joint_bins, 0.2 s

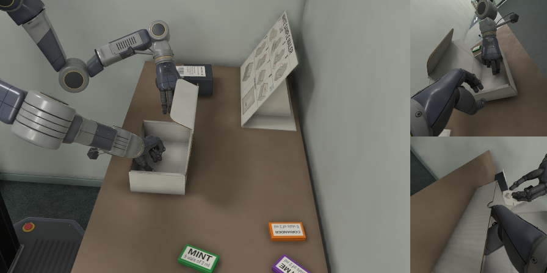R joints 19 79 -134 79 -6 -4 59, 501 3 17, 43 3 -90, 1 100 4, 50, tips 13 16 124, 20 79 124, 6 83 125, -10 41 65, -21 39 58. L joints 2 32 18 78 37 -103 -79, 516 171 119, 7 -13 -99, -31 94 -15, 21, tips 15 -30 123, 23 -66 125, 6 -66 125, -10 -41 63, -22 -39 57. Torso joints 639. Base. Camera 667 -942 895, -2 78 -62, 100 5 4

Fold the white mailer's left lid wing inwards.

128 128 128 128 128 128 128 149 128 128 128 128 128 128 128 128 128 128 128 128 128 128 128 131 130 136 125 132 128 146 62 128 129 129 128 128 128 128 128 129 128 128 129 128 128 128 128 128 128 128
